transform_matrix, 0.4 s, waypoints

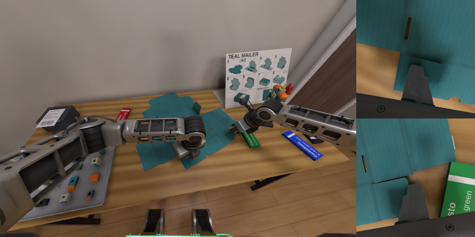R 471 -274 786, 30 16 -94, 49 -87 1, 0. L 340 -36 780, 7 5 -100, 49 -87 -1, 0. Base. Head 0 48. Camera 118 0 1262, 67 0 -74, 0 -100 0
right matrix: 0.816 0.492 0.303 0.471 0.465 -0.870 0.163 -0.274 0.344 0.008 -0.939 0.786; gripper: 0.000
left matrix: 0.867 0.494 0.073 0.340 0.491 -0.870 0.049 -0.036 0.087 -0.007 -0.996 0.780; gripper: 0.000
base: 0.000 0.000 0.000
head: 0.002 0.838

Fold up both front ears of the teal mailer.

right matrix: 0.816 0.495 0.298 0.456 0.465 -0.869 0.171 -0.246 0.343 -0.001 -0.939 0.822
left matrix: 0.865 0.496 0.073 0.340 0.493 -0.868 0.051 -0.036 0.089 -0.008 -0.996 0.771
